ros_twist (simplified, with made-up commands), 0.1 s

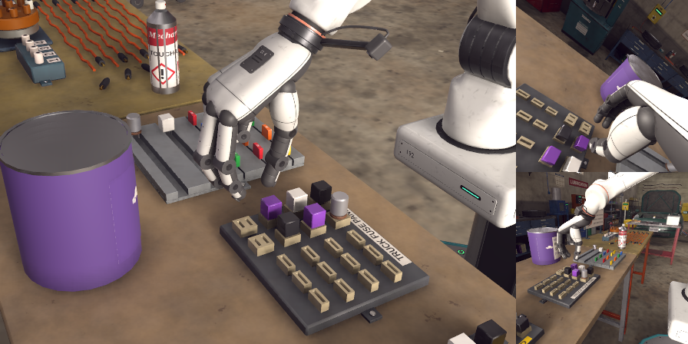R 633 93 72, 0 -1 -100, 100 -4 0, 31, tips 21 39 178, 34 92 178, 9 92 177, -14 57 94, -30 55 84. Base. Camera 1000 734 532, -43 -74 -52, -87 50 2

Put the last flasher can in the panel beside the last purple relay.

twist: {linear: {x: 0.035, y: -0.243, z: 0.027}, angular: {x: 0.01, y: -0.03, z: -0.43}}
gripper: {position: 0.031}
thumb: {thumb_x: 0.000, thumb_y: 0.000, thumb_z: 0.000}
index: {index_x: 0.000, index_y: 0.000, index_z: 0.000}
middle: {middle_x: 0.000, middle_y: 0.000, middle_z: 0.000}
ring: {ring_x: 0.000, ring_y: 0.000, ring_z: 0.000}
little: {little_x: 0.000, little_y: 0.000, little_z: 0.000}
cmd_vel: {linear: {x: 0.000, y: 0.000}, angular: {z: 0.00}}
